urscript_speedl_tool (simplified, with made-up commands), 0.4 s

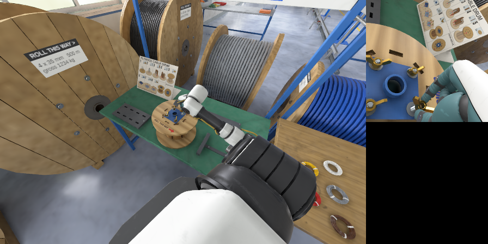R 0 546 537, -3 100 3, -47 -4 88, 5, tips 16 32 124, 16 59 125, 7 44 66, -10 42 59, -21 40 54. Base. Head -41 51. Camera 1546, 0 78 63, 100 0 0

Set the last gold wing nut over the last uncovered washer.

speedl(in_tool([0.003, 0.004, 0.015, 0.03, -0.05, -0.01]), a=5)
rq_move(255)
set_thumb([-0.003, 0.001, 0.000])
set_index([0.000, 0.000, 0.000])
set_middle([0.000, 0.000, 0.003])
set_ring([0.000, 0.000, 0.003])
set_little([0.000, 0.000, 0.000])
set_base([0.000, 0.000, 0.000])
set_head([0.00, 0.00])
